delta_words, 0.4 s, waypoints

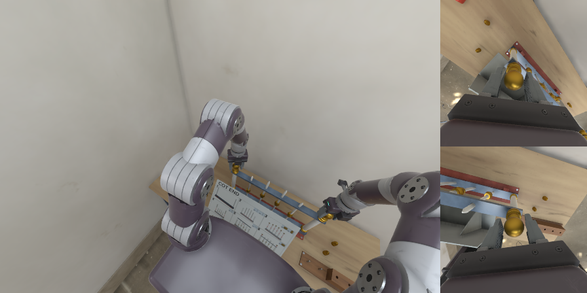R 459 688 206, 0 100 -1, 99 0 -16, 47. L 83 687 453, 0 100 1, 100 -1 4, 47. Base. Camera 972, 0 76 65, 100 0 0

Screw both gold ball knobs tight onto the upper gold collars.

R left 1 down 1 near 1 ccw 53 L left 1 down 1 near 1 ccw 53 B500500500
